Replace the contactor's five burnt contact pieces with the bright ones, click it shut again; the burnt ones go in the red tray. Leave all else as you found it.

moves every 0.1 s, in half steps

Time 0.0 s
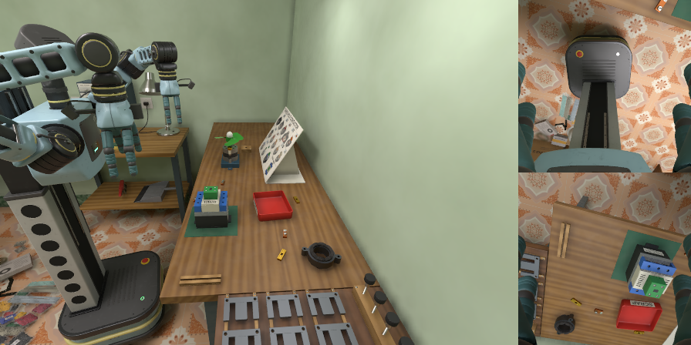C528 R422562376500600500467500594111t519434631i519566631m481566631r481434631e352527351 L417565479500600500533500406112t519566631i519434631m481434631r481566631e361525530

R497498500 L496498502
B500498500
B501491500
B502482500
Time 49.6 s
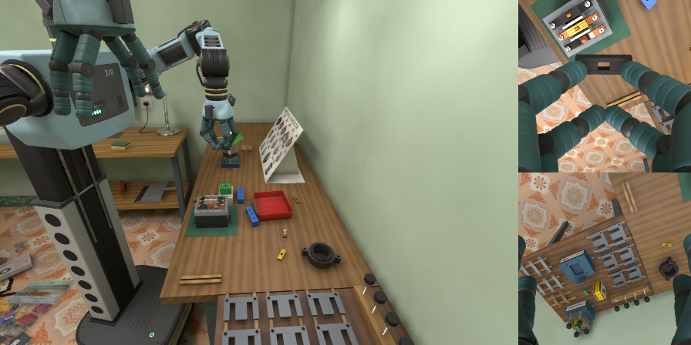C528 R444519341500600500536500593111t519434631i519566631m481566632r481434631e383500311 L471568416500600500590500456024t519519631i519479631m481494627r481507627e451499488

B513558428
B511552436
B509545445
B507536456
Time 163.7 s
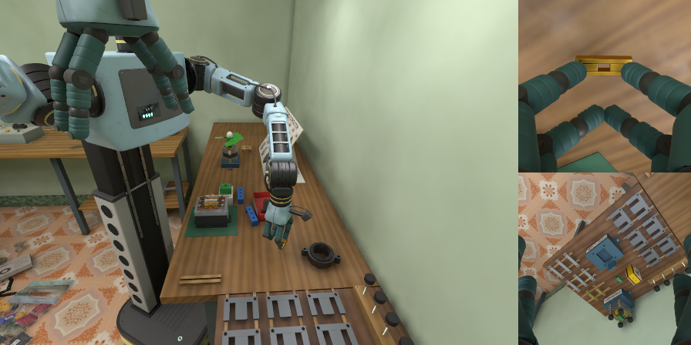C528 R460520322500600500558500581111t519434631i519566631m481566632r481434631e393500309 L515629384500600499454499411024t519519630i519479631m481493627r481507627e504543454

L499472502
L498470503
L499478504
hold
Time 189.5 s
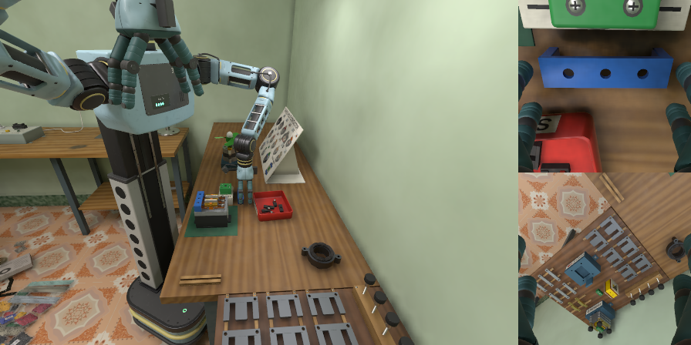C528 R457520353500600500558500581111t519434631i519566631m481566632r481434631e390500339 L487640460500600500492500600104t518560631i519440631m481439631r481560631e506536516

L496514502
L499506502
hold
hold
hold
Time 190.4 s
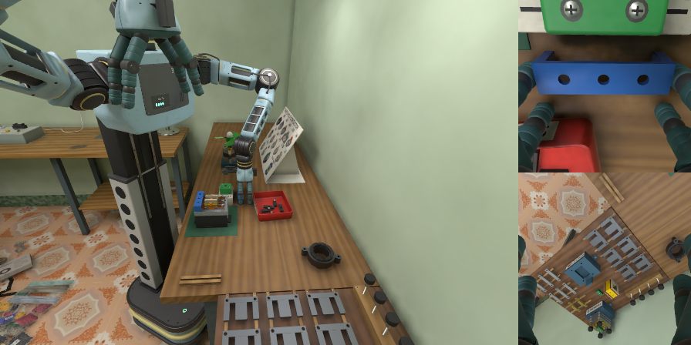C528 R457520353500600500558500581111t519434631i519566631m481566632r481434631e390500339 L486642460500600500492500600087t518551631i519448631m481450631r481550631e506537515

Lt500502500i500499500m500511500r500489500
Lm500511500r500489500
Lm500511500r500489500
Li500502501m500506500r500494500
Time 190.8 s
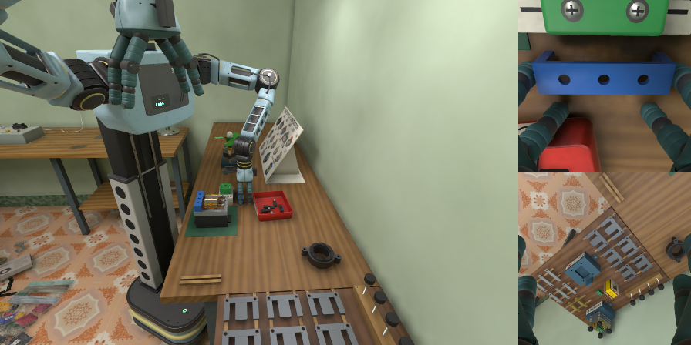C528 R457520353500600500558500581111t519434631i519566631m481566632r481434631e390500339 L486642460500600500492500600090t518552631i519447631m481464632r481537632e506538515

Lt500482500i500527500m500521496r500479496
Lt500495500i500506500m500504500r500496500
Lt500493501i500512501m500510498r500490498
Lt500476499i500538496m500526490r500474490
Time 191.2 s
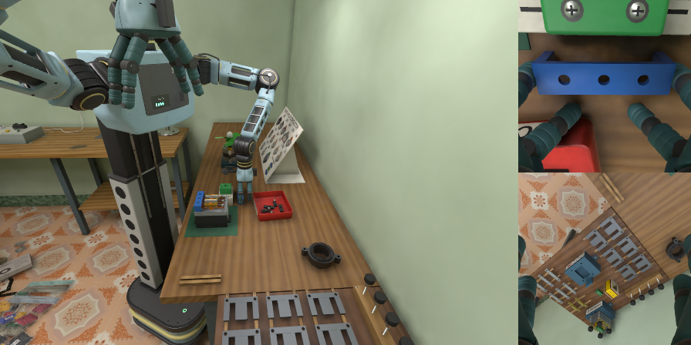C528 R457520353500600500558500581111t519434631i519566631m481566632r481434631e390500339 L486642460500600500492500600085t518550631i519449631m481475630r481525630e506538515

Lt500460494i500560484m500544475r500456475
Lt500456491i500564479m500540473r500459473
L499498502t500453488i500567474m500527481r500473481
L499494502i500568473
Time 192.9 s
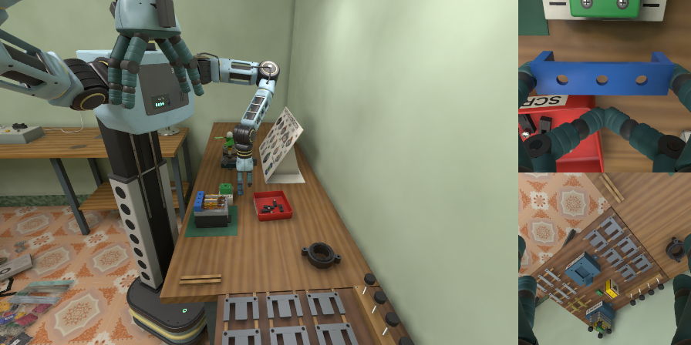C528 R457520353500600500558500581111t519434631i519566631m481566632r481434631e390500339 L486630460500600500492500600082t518547631i519449631m481495624r481505624e507531519

L481458453
L469450419499500502500
L458440383
L450436364498502503500
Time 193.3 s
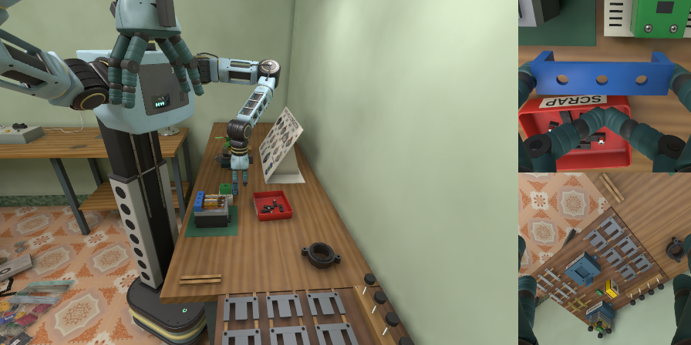C528 R457520354500600500558500581111t519434631i519566631m481566632r481434631e390500339 L482623449500600500492500600082t518547631i519449631m481495624r481505624e507529509

L449442368
L454452385496502502500
L467474417
L479494449e488502453
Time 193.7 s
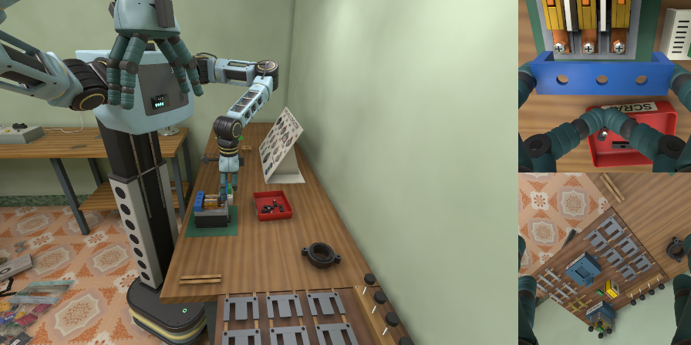C528 R457520353500600500558500581111t519434631i519566631m481566632r481434631e390500339 L474614427499600499493501600082t518547631i519449631m481495624r481505624e505528492

L490504477
hold
hold
hold
L500506503
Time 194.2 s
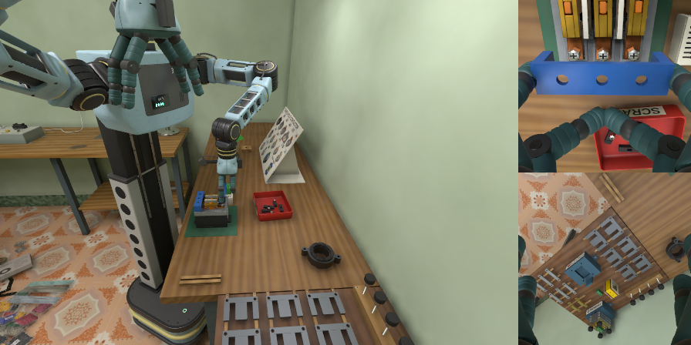C528 R457520353500600500558500581111t519434631i519566631m481566632r481434631e390500339 L474615425499600499493501600082t518547631i519449631m481495624r481505624e504528488

L500512503
L502524504
L502534504
L502538504
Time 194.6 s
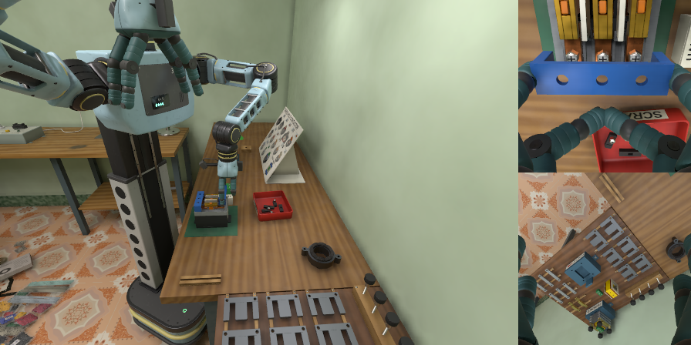C528 R457520353500600500558500581111t519434631i519566631m481566632r481434631e390500339 L474618425499600499493501600082t518547631i519449631m481495624r481505624e504530488

L500534503
L499524502
L499516502
hold
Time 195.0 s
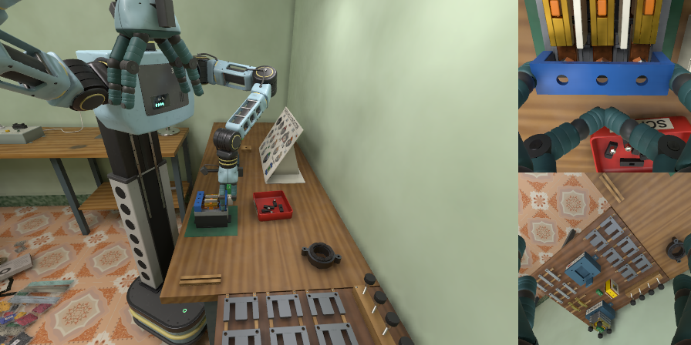C528 R457520353500600500558500581111t519434631i519566631m481566632r481434631e390500339 L474623425499600499493501600082t518547631i519449631m481495624r481505624e503533487

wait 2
L499504504
L499506504
L499510504
L498516503
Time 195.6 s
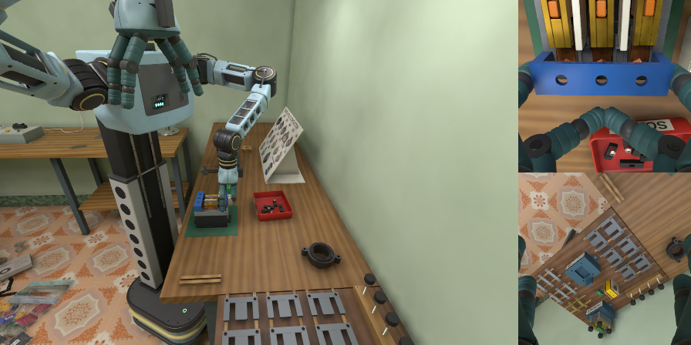C528 R457520353500600500558500581111t519434631i519566631m481566632r481434631e390500339 L474624425499600499493501600082t518547630i519449631m481495624r481505624e503533487

L499520502
L499524502
L500526503
hold
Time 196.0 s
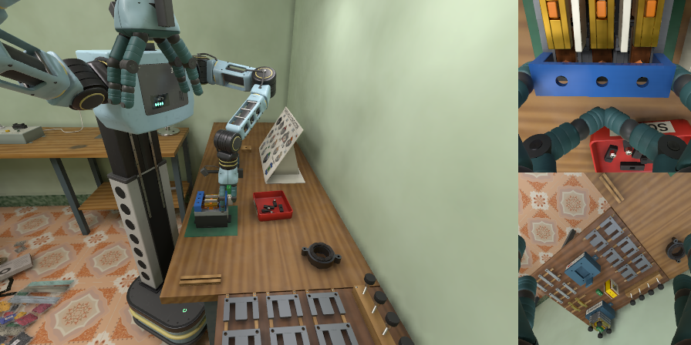C528 R456519354500600500558500581111t519434631i519566631m481566632r481434631e390500339 L474624425498600498493501600082t518548630i519449631m481495624r481505624e503534487

L500518503
L500508503
L500500503
L499494502
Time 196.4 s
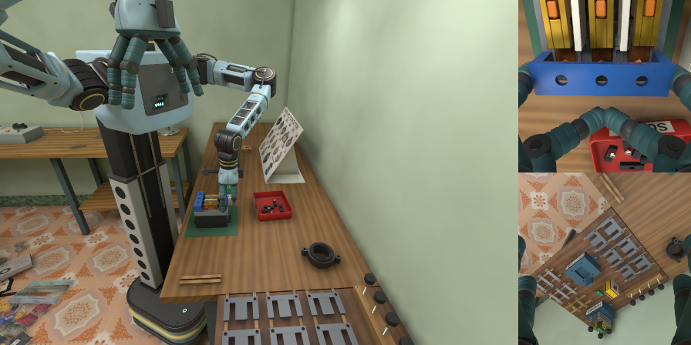C528 R457520353500600500558500581111t519434631i519566631m481566632r481434631e390500339 L474624425498600499493501600082t518547630i519449631m481495624r481505624e503534487

L499494502
hold
hold
hold
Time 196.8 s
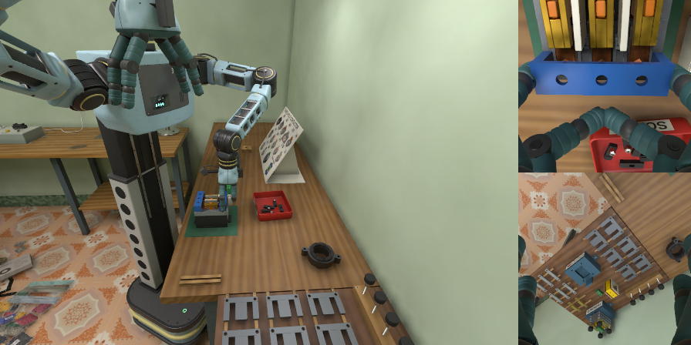C528 R457520353500600500558500581111t519434631i519566631m481566632r481434631e390500339 L474624425499600499493501600082t518547630i519449631m481495624r481505624e503533487

hold
L499498502
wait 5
Lm500525480r500475480
hold
Lt500456490i500565477m500523481r500477481
Lt500478499i500535497m500510492r500490492
Lt500501500i500499500m500496500r500504500
Lt500502500i500498500m500494501r500506501
Lt500504500i500496500m500492501r500508501
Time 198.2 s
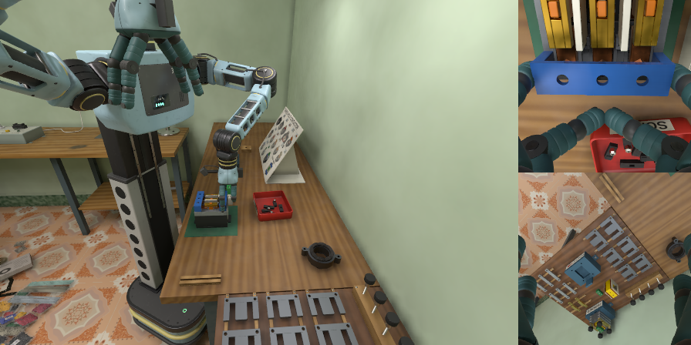C528 R457520353500600500558500581111t519434631i519566631m481566632r481434631e390500339 L474624425499600499493501600087t518550630i519447630m481492624r481508624e503533487

Lt500509500i500490500m500477505r500523505
L499500504t500518500i500485500m500453508r500547508
Lt500515500i500490500m500456506r500544506
Lt500504501m500468502r500532502
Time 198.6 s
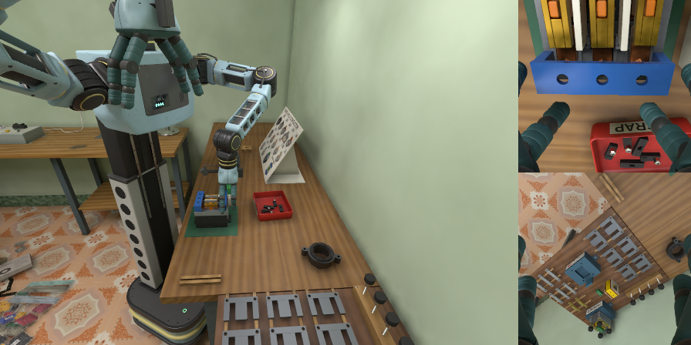C528 R457520353500600500558500581111t519434631i519566631m481566632r481434631e390500339 L474624425499600498493501600112t518566630i519434631m481455633r481545633e503533487

Lt500494501i500501500
Li500505501m500493499
Li500506500r500503499
Li500505500
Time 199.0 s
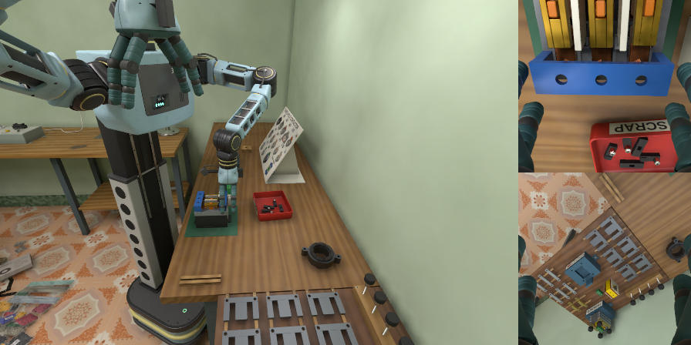C528 R457520353500600500558500581111t519434631i519566631m481566632r481434631e390500339 L474624425499600498493501600107t518561631i519437631m481440632r481560632e503533487

L499494502
L499488502r500499500
L499476502r500499500
L499468504
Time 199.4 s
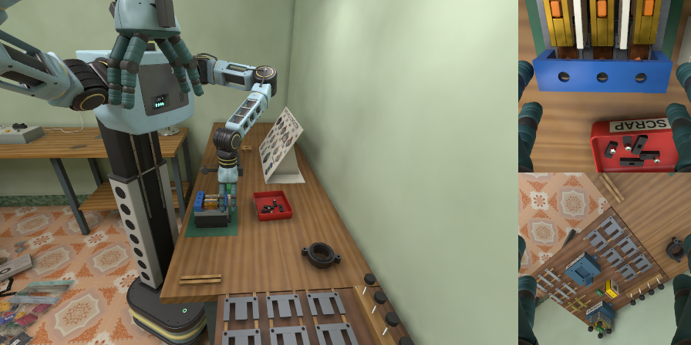C528 R457520353500600500558500581111t519434631i519566631m481566632r481434631e390500339 L474622425499600498493501600104t518560631i519440631m481440631r481560631e504533487

L500456507
L497446510
L493444525
L488450549
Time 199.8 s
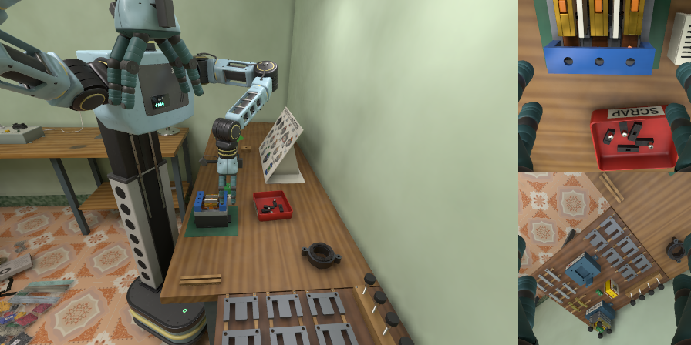C528 R457520353500600500558500581111t519434631i519566631m481566632r481434631e390500339 L474614426499600498493502600104t518560631i519440631m481440631r481560631e505528490

L482466579
L474482613503498500500
L472494627
L472504627
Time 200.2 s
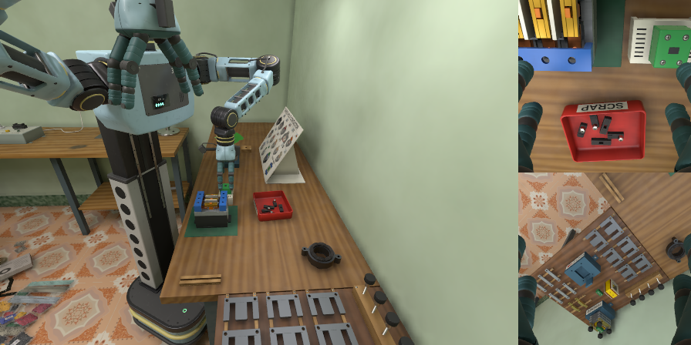C528 R457520353500600500558500581111t519434631i519566631m481566632r481434631e390500339 L470610442499600498492502600104t518560631i519440631m481440631r481560631e507524502

L475524606
L480550583503500500500
L486576555
L490594533
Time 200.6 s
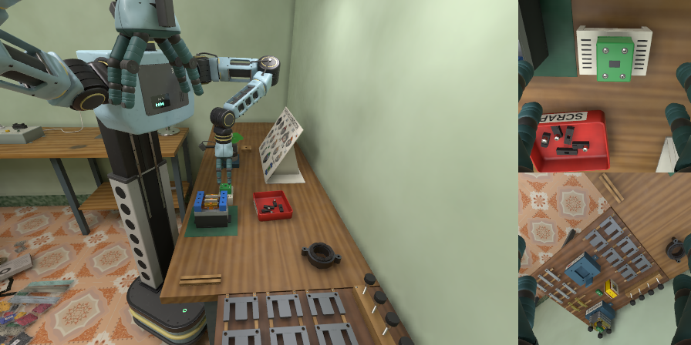C528 R457520354500600500558500581111t519434631i519566631m481566632r481434631e390500339 L467615456499600499492501600104t518560631i519440631m481440631r481560631e507527512

L494590518
L496570509
L498542506
hold
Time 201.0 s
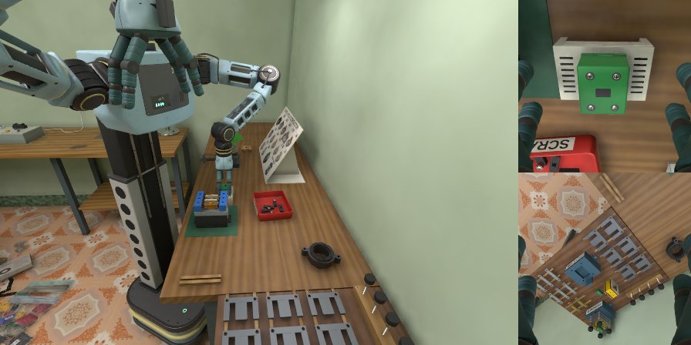C528 R457520353500600500558500581111t519434631i519566631m481566632r481434631e390500339 L466629459499600500492500600104t518560631i519440631m481440631r481560631e507534510

hold
hold
L500502500t500501500i500499500r500501500
L502508501
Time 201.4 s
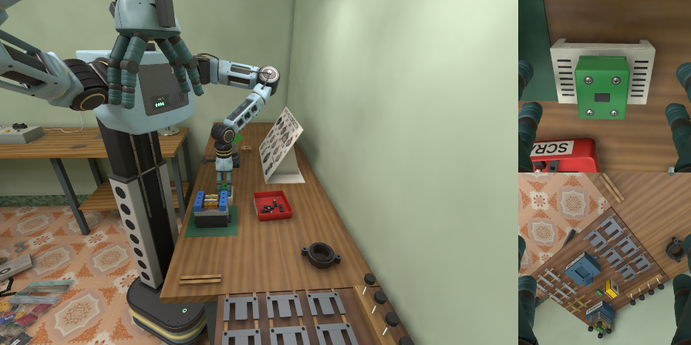C528 R457520353500600500558500581111t519434631i519566631m481566632r481434631e390500339 L466630459500600500492500600105t518561631i519440631m481440631r481560631e507535510

L503518500
L503530500r500501500e496526499
L501538498498502499500e493538502
L500538500e494536505
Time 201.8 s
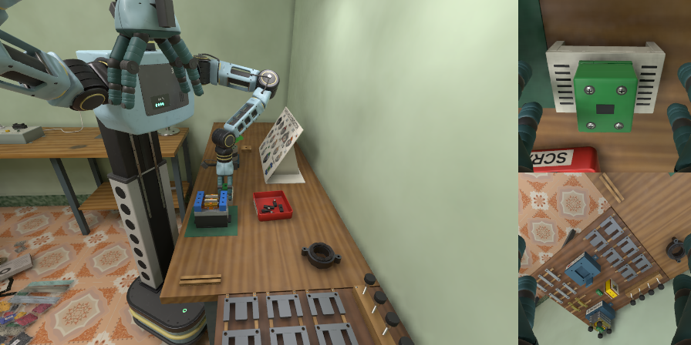C528 R457520353500600500558500581111t519434631i519566631m481566632r481434631e390500339 L467635458500600500492500600106t518561631i519439631m481440631r481561631e506539510

L499532502e493530502
L500522503
L499514502
hold
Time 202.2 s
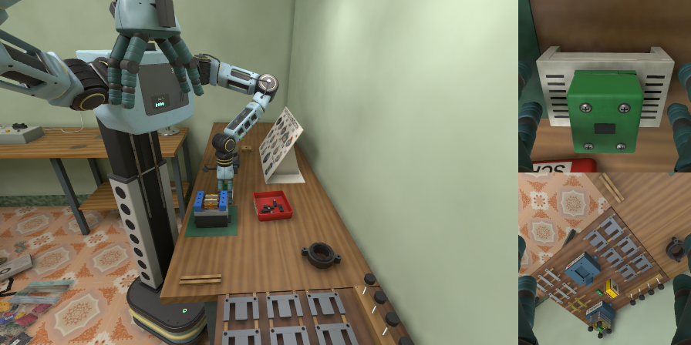C528 R457520353500600500558500581111t519434631i519566631m481566632r481434631e390500339 L467639458500600499493501600106t518561631i519439631m481440631r481561631e506542510

hold
hold
Lt500494500i500507500m500505500r500494500
Lt500488500i500513500m500511500r500488500
Lt500488500i500512500m500511500r500488500
